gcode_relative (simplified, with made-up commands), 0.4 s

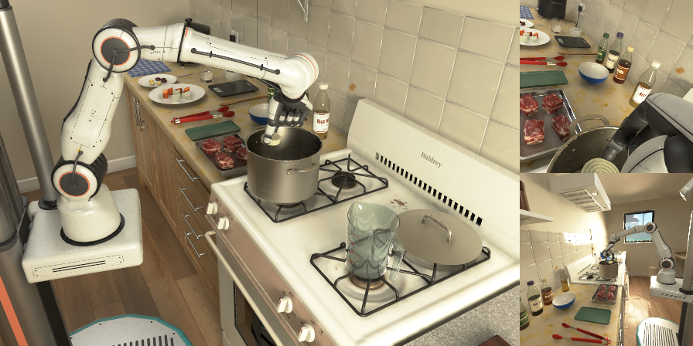R 595 74 214, -26 17 -95, 54 84 0, 29, tips 22 32 177, 21 101 178, 9 63 92, -14 60 82, -31 59 74. Base. Camera 257 -1072 793, 22 83 -51, 97 -25 0

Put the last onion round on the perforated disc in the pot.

G91 G1 X-0.4 Y0.1 Z-72.6 A0.0 B0.0 C0.0 S14.0
